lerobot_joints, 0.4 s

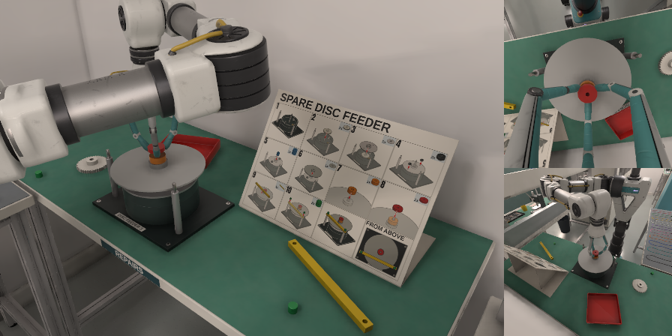R joints 101 34 -93 100 -83 91 -165, 482 -60 163, 0 0 -100, 64 77 0, 33, tips 0 -24 199, 19 11 199, -19 11 199. Torso joints 368. Base. Camera -64 -774 627, 67 54 -51, 62 -78 0
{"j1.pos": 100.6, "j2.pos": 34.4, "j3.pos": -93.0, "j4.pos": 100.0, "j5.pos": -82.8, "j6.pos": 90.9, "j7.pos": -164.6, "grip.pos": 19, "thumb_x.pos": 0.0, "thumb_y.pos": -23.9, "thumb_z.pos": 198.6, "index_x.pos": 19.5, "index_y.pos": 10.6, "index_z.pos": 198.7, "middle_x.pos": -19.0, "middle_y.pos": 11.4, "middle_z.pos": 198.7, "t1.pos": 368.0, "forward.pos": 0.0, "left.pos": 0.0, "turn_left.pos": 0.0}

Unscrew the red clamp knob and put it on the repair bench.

{"j1.pos": 103.5, "j2.pos": 29.6, "j3.pos": -91.6, "j4.pos": 98.5, "j5.pos": -79.2, "j6.pos": 93.1, "j7.pos": -150.0, "grip.pos": 10, "thumb_x.pos": 0.0, "thumb_y.pos": -16.0, "thumb_z.pos": 196.9, "index_x.pos": 9.0, "index_y.pos": 2.6, "index_z.pos": 195.7, "middle_x.pos": -7.7, "middle_y.pos": 4.6, "middle_z.pos": 195.1, "t1.pos": 368.0, "forward.pos": 0.0, "left.pos": -0.1, "turn_left.pos": 0.0}
